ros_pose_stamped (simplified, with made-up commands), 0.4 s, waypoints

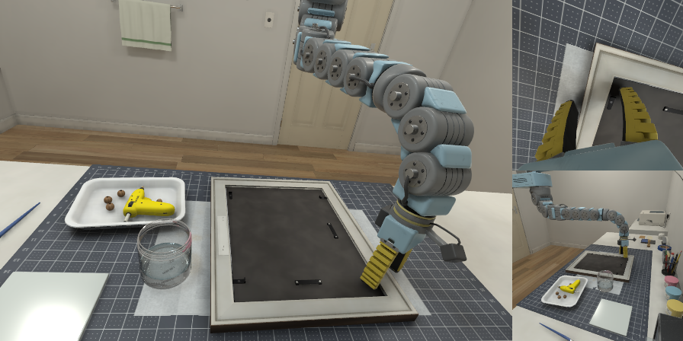R 819 17 24, 4 -6 -100, 54 -84 7, 69. Base. Camera 1178 -310 436, -87 13 -48, 8 99 12
pose: {position: {x: 0.8194, y: 0.0170, z: 0.0242}, orientation: {x: 0.959, y: 0.281, z: 0.009, w: 0.036}}
gripper: {position: 0.0691}
base: {forward: 0.0000, left: 0.0000, turn_left: 0.000}

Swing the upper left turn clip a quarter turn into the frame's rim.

pose: {position: {x: 0.8195, y: 0.0148, z: 0.0400}, orientation: {x: 0.966, y: 0.255, z: 0.008, w: 0.032}}
gripper: {position: 0.0632}
base: {forward: 0.0000, left: 0.0001, turn_left: 0.001}
